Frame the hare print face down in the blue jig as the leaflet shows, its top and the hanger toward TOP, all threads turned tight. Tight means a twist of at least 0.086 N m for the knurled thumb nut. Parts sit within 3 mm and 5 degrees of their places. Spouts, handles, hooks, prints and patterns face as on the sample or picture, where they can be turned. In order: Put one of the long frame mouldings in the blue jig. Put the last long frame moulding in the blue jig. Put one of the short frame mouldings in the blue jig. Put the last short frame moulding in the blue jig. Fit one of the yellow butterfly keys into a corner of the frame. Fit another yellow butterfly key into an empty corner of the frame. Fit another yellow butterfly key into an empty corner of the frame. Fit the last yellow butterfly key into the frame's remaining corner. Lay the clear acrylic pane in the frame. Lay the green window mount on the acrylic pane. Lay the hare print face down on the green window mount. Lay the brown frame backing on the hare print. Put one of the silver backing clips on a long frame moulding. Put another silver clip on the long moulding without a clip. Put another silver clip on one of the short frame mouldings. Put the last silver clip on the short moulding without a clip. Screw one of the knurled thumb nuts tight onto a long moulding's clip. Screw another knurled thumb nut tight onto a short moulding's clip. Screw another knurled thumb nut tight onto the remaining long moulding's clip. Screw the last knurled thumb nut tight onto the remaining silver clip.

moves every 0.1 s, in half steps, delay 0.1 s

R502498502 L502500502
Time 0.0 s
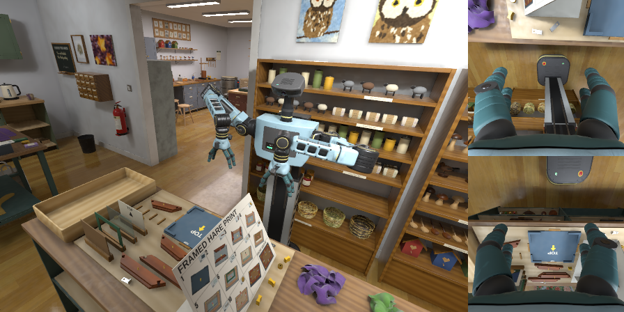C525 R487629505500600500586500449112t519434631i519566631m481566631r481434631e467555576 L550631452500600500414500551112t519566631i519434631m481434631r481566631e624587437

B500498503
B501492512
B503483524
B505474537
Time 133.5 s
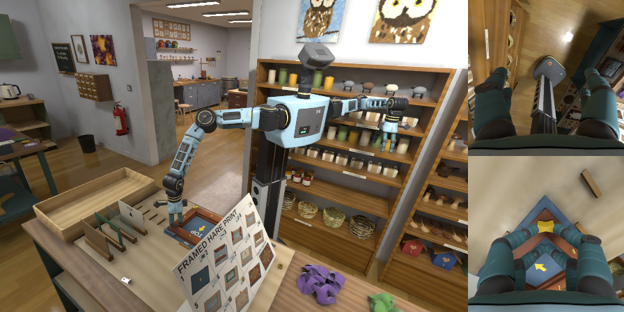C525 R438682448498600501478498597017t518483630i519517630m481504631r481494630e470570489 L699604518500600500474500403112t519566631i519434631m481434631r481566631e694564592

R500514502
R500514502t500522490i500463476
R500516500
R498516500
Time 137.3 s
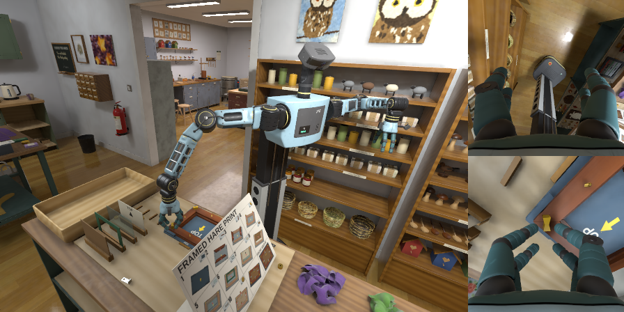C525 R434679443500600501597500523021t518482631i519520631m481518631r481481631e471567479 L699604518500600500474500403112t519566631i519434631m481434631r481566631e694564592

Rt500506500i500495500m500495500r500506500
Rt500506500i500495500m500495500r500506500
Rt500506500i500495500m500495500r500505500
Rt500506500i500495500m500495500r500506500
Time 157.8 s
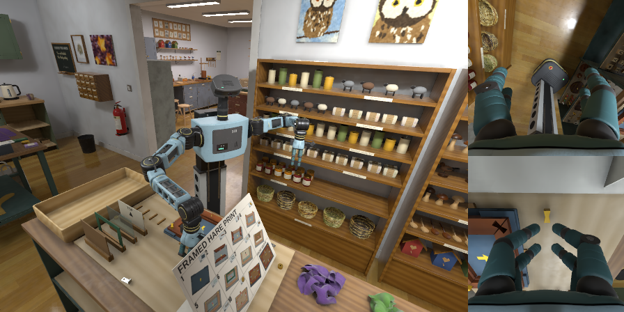C525 R465677400500600500449500414017t518484631i519517631m481517631r481484631e415616458 L598644551500600500474500404112t519566631i519434631m481434631r481566631e593604626

R501544496
R501552496
R502550498500498500500
R500540500
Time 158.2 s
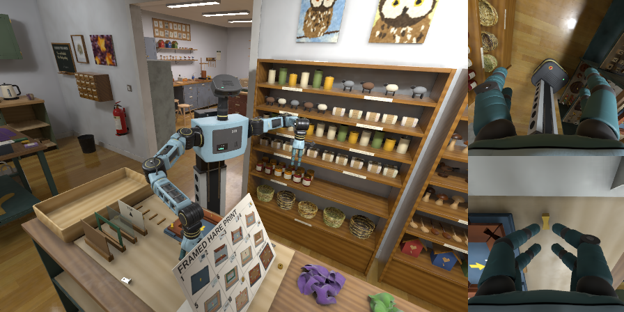C525 R466684399500600500449500414017t518484631i519517631m481517631r481484631e417618457 L598644551500600500474500404112t519566631i519434631m481434631r481566631e593604626

hold
R498510502
hold
hold
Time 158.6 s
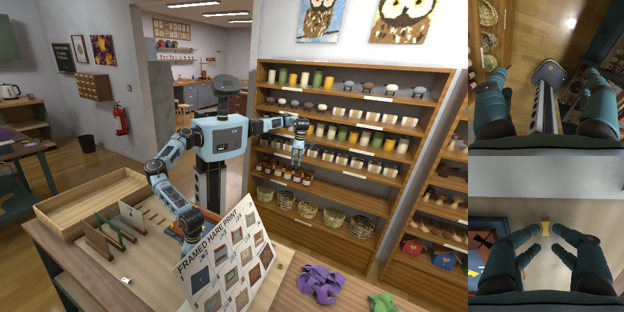C525 R466688399500600500450500414017t518484631i519517631m481517631r481484631e418620457 L598644551500600500474500404112t519566631i519434631m481434631r481566631e593604626

hold
Rt500505500i500494500m500495500r500505500
hold
Rt500505500i500494500m500495500
Rt500505500i500494500m500495500r500505500
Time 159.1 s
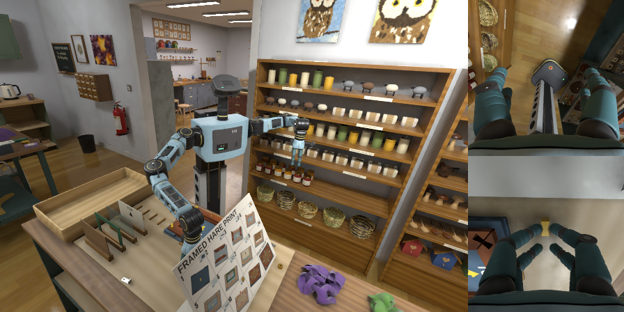C525 R466688399500600500450500414009t518488631i519513631m481513631r481487631e418620458 L598644551500600500474500404112t519566631i519434631m481434631r481566631e593604626

Rt500505500i500494500m500495500r500505500
Rt501500500i500499499m500495500r500505500
Rt500499499m500495500r500505500
Rt500506497i500490496m500494497r500506497
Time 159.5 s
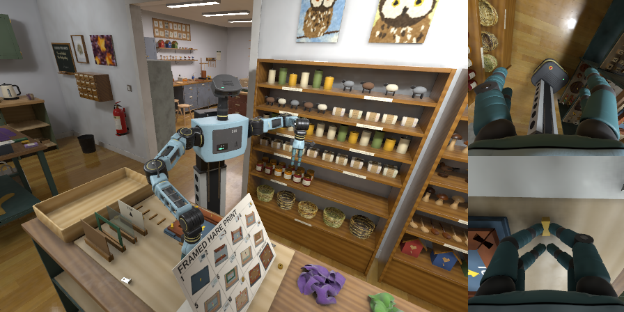C525 R466688399500600500450500414006t519489632i519511632m481508631r481492631e418620458 L598644551500600500474500404112t519566631i519434631m481434631r481566631e593604626

Rt500517492i500476488m500481489r500519489
Rt500525487i500465478m500470478r500530478
R500496502t500526485i500463473m500467475r500532475
R500484502m500468476
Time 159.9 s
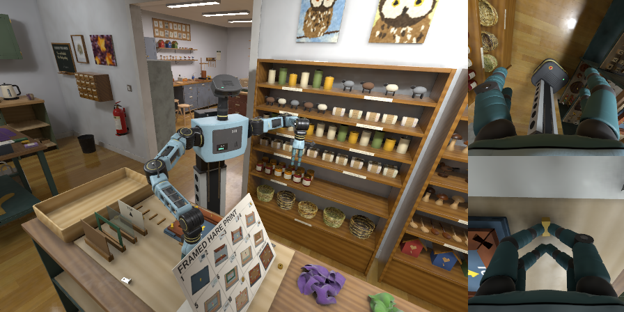C525 R466688399500600500450500414001t519492630i519509631m481505630r481495630e418620457 L598644551500600500474500404112t519566631i519434631m481434631r481566631e593604626

R501468504500496500500i500463473
R504450516500478500500r500531476
R511438533500454500500
R517438552500434500500
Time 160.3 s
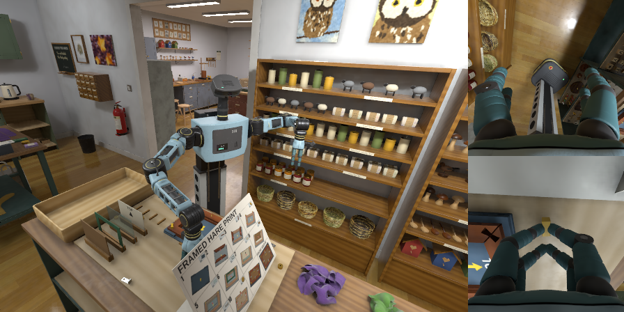C525 R467683400500600500455500411001t519492630i519509631m481505630r481495629e417619457 L598644551500600500474500404112t519566631i519434631m481434631r481566631e593604626

R521448568500422500500
R524468575500420500500
R527484577500424500500
R523500566502436500500
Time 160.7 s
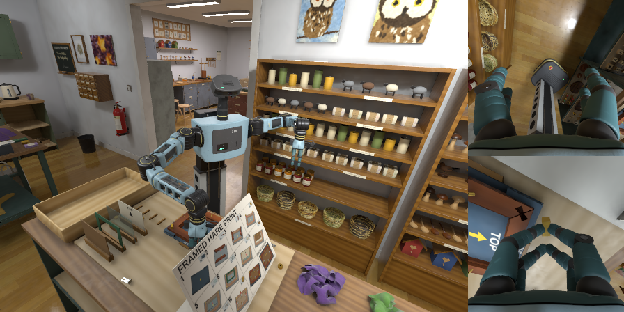C525 R470676410500600499495499400001t519492630i519509631m481505630r481495629e411616459 L598644551500600500474500404112t519566631i519434631m481434631r481566631e593604626

R517506550502452500500
R510508529502472500500
R504504516
hold
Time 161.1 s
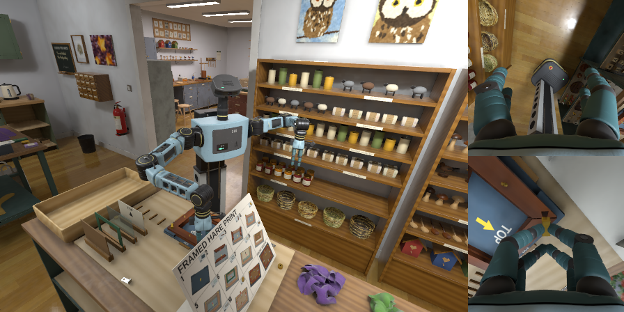C525 R473676418500600499521499402001t519492630i519509631m481505630r481495629e409616460 L598644551500600500474500404112t519566631i519434631m481434631r481566631e593604626

hold
hold
R498508500
R500516502498500500500
R500524502496500503500
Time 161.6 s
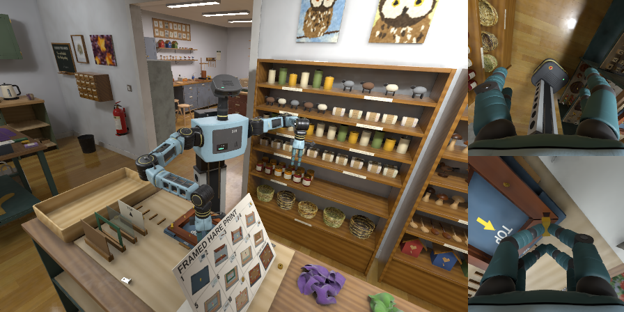C525 R473677418500600500522500402001t519492630i519509631m481505630r481495629e409616460 L598644551500600500474500404112t519566631i519434631m481434631r481566631e593604626

R500522502494500503500
R500516502
hold
hold
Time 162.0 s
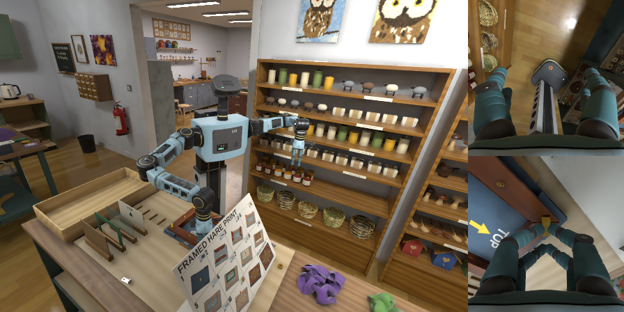C525 R474680418499600497522498402001t519492630i519509631m481505630r481495629e410617460 L598644551500600500474500404112t519566631i519434631m481434631r481566631e593604626

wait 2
R500500500498500500500
hold
R500504500498500502500
R500506502
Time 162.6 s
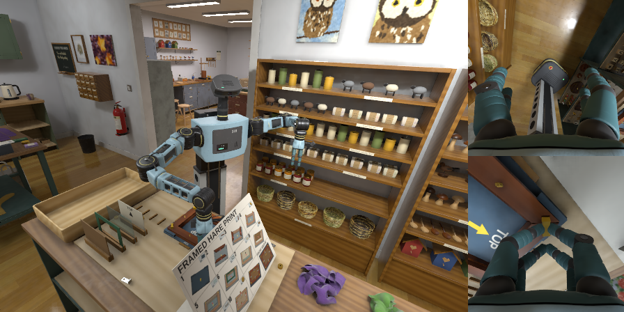C525 R474681418499600497522497402001t519492630i519509631m481505630r481495629e410617460 L598644551500600500474500404112t519566631i519434631m481434631r481566631e593604626

R498510502
R498510502
R498508502
hold
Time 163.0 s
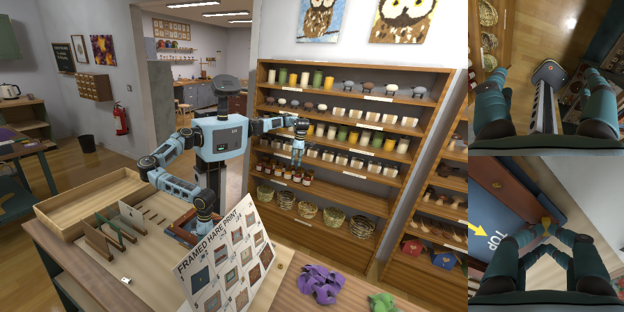C525 R474682418498600496522497402001t519492630i519509631m481505630r481495629e410618460 L598644551500600500474500404112t519566631i519434631m481434631r481566631e593604626

hold
hold
R498508500
R498512500
R498514500
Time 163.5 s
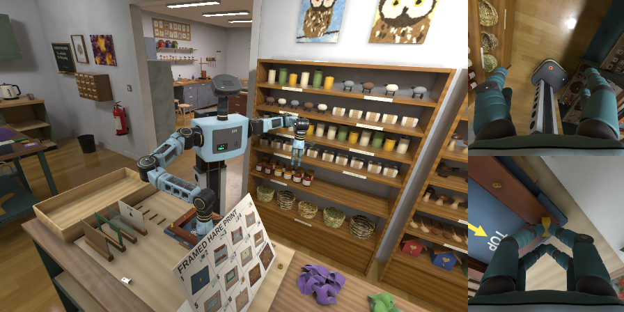C525 R474682418498600496522497402000t519492630i519509631m481505630r481495629e410618460 L598644551500600500474500404112t519566631i519434631m481434631r481566631e593604625

R498514502
hold
hold
hold
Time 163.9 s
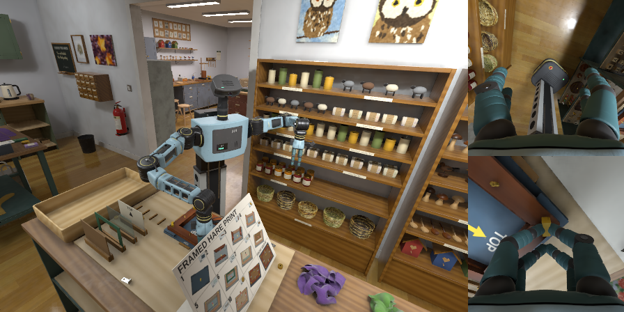C525 R474683418499600496522497402000t518492630i519509631m481505630r481495629e410618460 L598644551500600500474500404112t519566631i519434631m481434631r481566631e593604625

R502512502
R504514501
R505518503
R502520502
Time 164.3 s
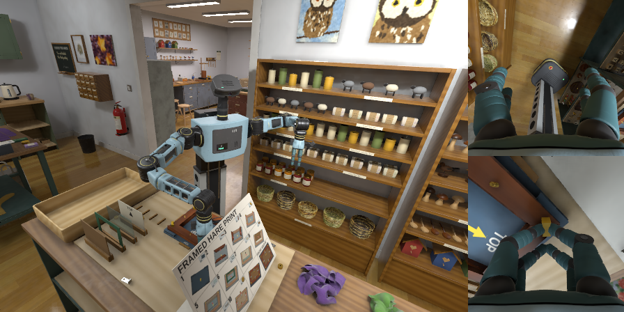C525 R474683418499600496522497402000t518492630i519509631m481505630r481495629e410618460 L598644551500600500474500404112t519566631i519434631m481434631r481566631e593604625

hold
hold
hold
R500508500t500519490i500470482m500475484r500525484
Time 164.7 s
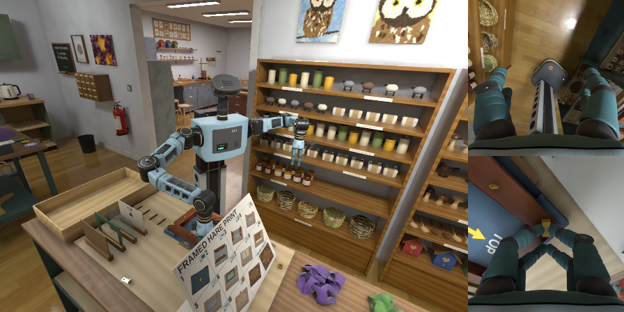C525 R474684418499600496522496402000t518492630i519509631m481505630r481495629e411619460 L598643551500600500474500404112t519566631i519434631m481434631r481566631e593604625

R500502500t500507497i500489495m500491495r500509495
R500498500t500499500i500501500m500501500r500499500
R500496502t500497500i500503500m500503500r500497500
R500492502t500496500i500505500m500504500r500496500
R498486500502498498500r500496500
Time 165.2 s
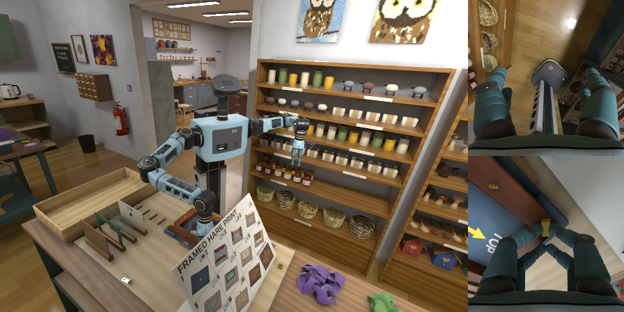C525 R474684418498600497522497402005t518489631i519511631m481507630r481493630e411618460 L598644551500600500474500404112t519566631i519434631m481434631r481566631e593604625

R496478499504498497500
R494474499507498495500m500504500r500496500
R496480501t500499501m500504501r500496501
R498488500m500504501r500496501
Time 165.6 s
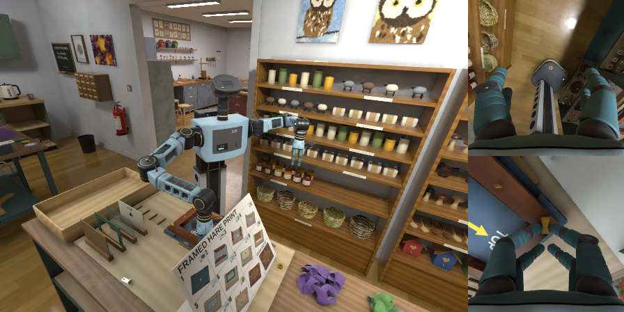C525 R474681418499600498523498403012t518487630i519514631m481510630r481489630e410618460 L598643551500600500474500404112t519566631i519434631m481434631r481566631e593604626

Rt500499500
Rt500499500
Rm500501500
Rm500501500
Rr500499500
hold
R496500501
hold
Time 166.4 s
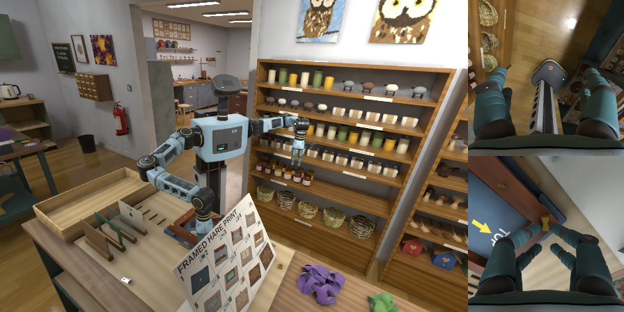C525 R474680418500600500523500403013t518485631i519515631m481515631r481485631e410617460 L598644551500600500474500404112t519566631i519434631m481434631r481566631e593604626

hold
R498500502
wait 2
Rt500505500i500495500m500495500r500504500
hold
Rt500505500i500495500r500504500
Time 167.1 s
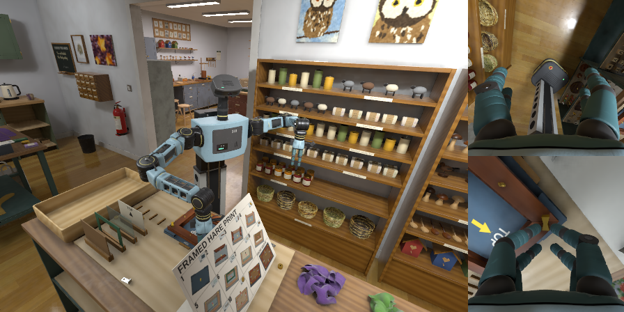C525 R474680418500600500523500403013t518485631i519514631m481515631r481485631e410617460 L598644551500600500474500404112t519566631i519434631m481434631r481566631e593604626

Rt500505500i500495500m500495500r500504500
Rt500505500i500495500m500495500r500504500
Rt500505500i500495500m500495500r500504500
R500504502m500496500r500504500
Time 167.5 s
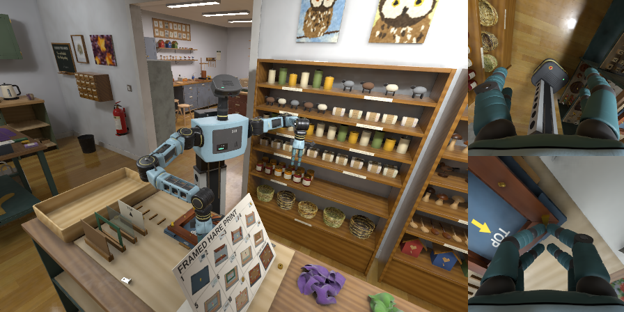C525 R474680418500600500523500403000t518493631i519508631m481508631r481491631e410617460 L598644551500600500474500404112t519566631i519434631m481434631r481566631e593604626

R500512502500500502500t500501499i500498499m500499500
R502518500t500505498i500493497m500494498r500505498
R502520498r500505498
R499520496t500509496i500487494m500488494r500511495
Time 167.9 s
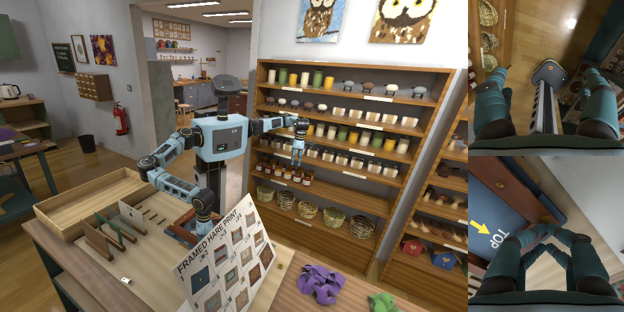C525 R474681418500600500523500403000t518494631i519507632m481506632r481492631e411618460 L598644551500600500474500404112t519566631i519434631m481434631r481566631e593604626

R500526498t501514493i500479489m500481489r500518490
R499526496t501513494i500481490m500483491r500517491
Ri500480489m500483490
R499524496500500502500t501513494i500479489m500482490r500518490
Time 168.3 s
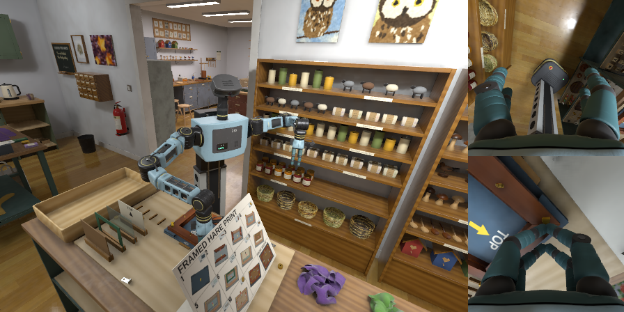C525 R474682418500600500523500403000t518495630i519506631m481504631r481494631e411618460 L598643551500600500474500404112t519566631i519434631m481434631r481566631e593604625

Rt501514494i500478488m500481489r500519489
Rt501515493i500477487m500480488r500520488
Ri500476486m500478487r500521488
Rt501516492i500475485m500477486r500522487
R499524494t501517491i500474484m500476485r500523486
R501526492i500473483m500475484r500524485
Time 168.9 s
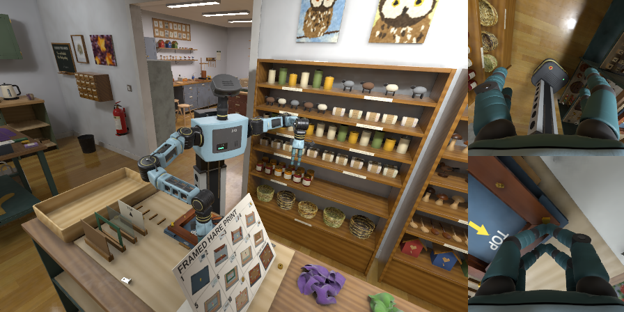C525 R474682418501600500523500403000t518496630i519506631m481504631r481494630e411618460 L598643552500600500474500404112t519566631i519434631m481434631r481566631e593604625

Rt501518490i500472482m500474483r500525484
Rt501519490i500471481m500473482r500526483
Rt501520489i500470480m500472481r500527482
Ri500469479m500472480r500528481
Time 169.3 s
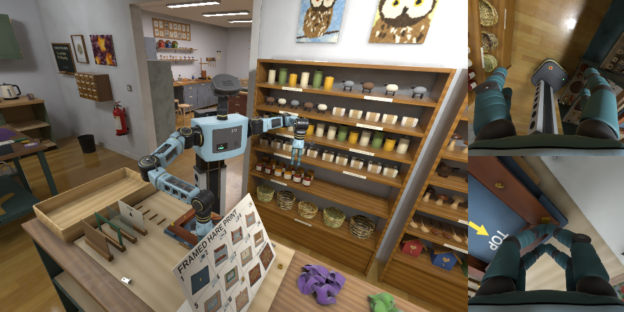C525 R474682418501600500523500403000t518496630i519506631m481504630r481494630e411618460 L598643552500600499474499404112t519566631i519434631m481434631r481566631e593604625

Rt501521488m500471479r500529480
Rt501522488i500468477m500470478r500530479
R499518494t501519489i500471480m500473481r500527481
R499508496t501508496i500485491m500487492r500514492
R498492498t501494500i500503499m500505499r500497499
